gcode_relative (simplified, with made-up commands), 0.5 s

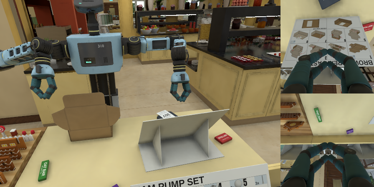R 463 -198 1175, 52 0 -86, 0 100 0, 0, tips 18 -6 130, 19 7 131, -19 9 130, -19 -4 130. L 459 423 1097, 34 -1 -94, -1 100 -1, 0, tips 18 7 131, 19 -6 130, -19 -6 130, -19 7 131. Base. Camera 1168 130 1491, -89 12 -44, 14 99 -3

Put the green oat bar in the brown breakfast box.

T1 G91 G1 X-2.2 Y-1.0 Z0.7
T2 G91 G1 X-2.0 Y-0.9 Z1.2
M100 (base) 20.2 7.4 0.4
